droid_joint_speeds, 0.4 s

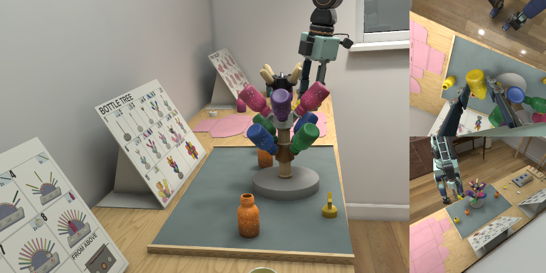R joints -36 20 -26 122 16 30 123, 470 101 200, 20 3 -98, -82 55 -15, 43. Torso joints 414. Base. Camera 58 1218 458, 55 -79 -28, -83 -55 -8

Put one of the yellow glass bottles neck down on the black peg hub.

[-0.76, -0.18, -0.24, -0.52, -0.91, 1.15, 0.72, 0.76, 0.000, 0.000, 0.000, 0.000]
